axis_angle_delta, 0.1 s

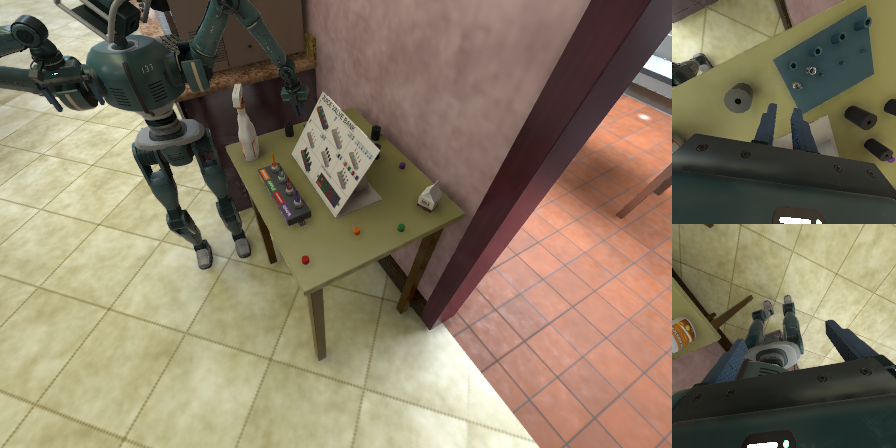R 279 -139 360, -1 0 -100, 0 -100 0, 110. L 168 596 115, -4 21 -98, 46 87 17, 21. Base. Camera 1412 316 907, -59 21 -78, 33 94 1

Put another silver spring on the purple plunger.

right position: 0.0 0.0 0.0
left position: -0.6 1.9 -0.4; rotation: -0.01 0.27 -0.96 9.3
